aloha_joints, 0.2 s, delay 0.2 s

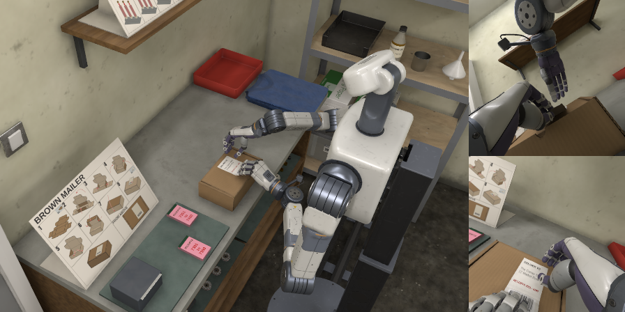R joints 29 34 -46 122 17 -73 64, 520 -76 125, 14 31 -94, 99 -2 14, 23, tips 15 27 124, 21 66 126, 4 66 125, -12 67 122, -27 69 109. L joints 1 13 -63 105 -92 -54 93, 445 -53 100, 87 -15 -47, -46 5 -88, 0, tips 16 -39 124, 22 -51 126, 4 -51 123, -12 -48 121, -27 -49 110. Torso joints 792. Base. Camera -51 1076 1346, 31 -65 -69, -88 -48 5
[0.017, 0.223, -1.094, 1.826, -1.606, -0.950, 1.630, 0.00, 0.016, -0.039, 0.124, 0.022, -0.051, 0.126, 0.004, -0.051, 0.123, -0.012, -0.048, 0.121, -0.027, -0.049, 0.110, 0.504, 0.596, -0.807, 2.122, 0.294, -1.278, 1.118, 0.24, 0.015, 0.027, 0.124, 0.021, 0.066, 0.126, 0.004, 0.066, 0.125, -0.012, 0.067, 0.122, -0.027, 0.069, 0.109, 0.792, 0.000, 0.000, 0.000]

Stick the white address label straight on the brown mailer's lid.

[0.018, 0.222, -1.093, 1.827, -1.604, -0.950, 1.630, 0.00, 0.017, -0.047, 0.122, 0.021, -0.044, 0.123, 0.005, -0.047, 0.121, -0.012, -0.047, 0.121, -0.027, -0.049, 0.110, 0.575, 0.463, -0.929, 2.020, 0.201, -1.446, 1.102, 0.24, 0.015, 0.027, 0.124, 0.021, 0.066, 0.125, 0.004, 0.065, 0.125, -0.012, 0.067, 0.122, -0.027, 0.069, 0.109, 0.792, 0.000, 0.000, 0.000]
